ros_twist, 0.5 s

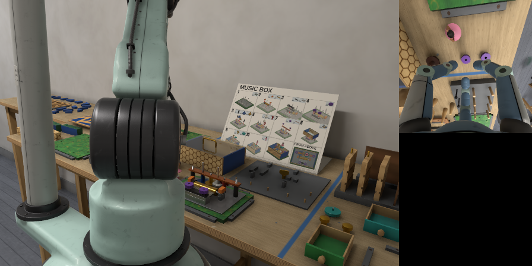R 397 381 73, 0 -1 -100, -82 57 -1, 36, tips 0 -26 147, 22 13 146, -22 13 147. Base. Camera -289 -337 466, 75 59 -30, 62 -78 1

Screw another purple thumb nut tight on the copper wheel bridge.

twist: {linear: {x: 0.000, y: 0.005, z: -0.079}, angular: {x: 0.00, y: 0.00, z: 0.00}}
gripper: {position: 0.034}
thumb: {thumb_x: 0.000, thumb_y: 0.000, thumb_z: 0.000}
index: {index_x: 0.000, index_y: 0.000, index_z: 0.000}
middle: {middle_x: 0.002, middle_y: 0.000, middle_z: 0.000}
cmd_vel: {linear: {x: 0.000, y: 0.000}, angular: {z: 0.000}}
